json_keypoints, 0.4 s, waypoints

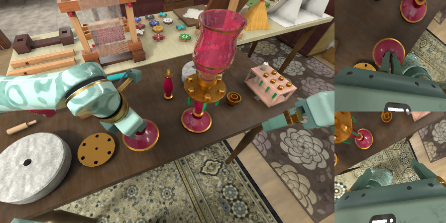R 393 -239 216, 32 9 -94, 26 -97 0, 110. L 401 117 119, 27 -21 -94, -63 -78 -1, 6. Base. Camera 175 9 506, 59 7 -80, 12 -99 0
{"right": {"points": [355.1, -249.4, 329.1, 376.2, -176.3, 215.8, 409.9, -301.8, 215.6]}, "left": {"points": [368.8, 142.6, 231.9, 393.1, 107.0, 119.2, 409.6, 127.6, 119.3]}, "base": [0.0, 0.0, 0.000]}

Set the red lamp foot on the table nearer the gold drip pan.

{"right": {"points": [354.9, -249.5, 329.1, 376.0, -176.3, 215.9, 409.7, -301.9, 215.7]}, "left": {"points": [368.0, 143.0, 213.0, 394.1, 109.8, 100.2, 406.8, 125.5, 100.3]}, "base": [0.1, 0.0, 0.000]}
